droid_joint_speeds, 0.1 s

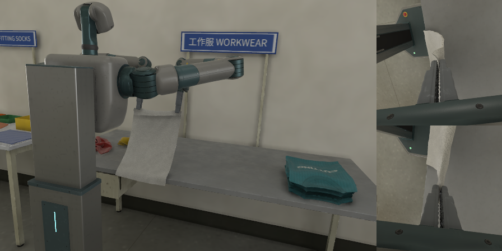R joints 106 49 -98 116 -65 95 -24, 470 -251 1139, -26 1 -97, 97 0 -26, 4. L joints 102 16 -93 103 116 -89 -3, 471 -13 1138, -25 0 -97, 97 0 -25, 4. Torso joints 795. Base. Camera -874 -691 1375, 94 26 -22, 28 -96 5

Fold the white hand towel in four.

[-0.14, -0.09, -0.02, -0.26, -0.17, -0.05, -0.18, 0.98, -0.10, -0.04, -0.05, -0.24, -0.18, -0.02, -0.20, 0.98, 0.000, 0.000, 0.000, 0.00]
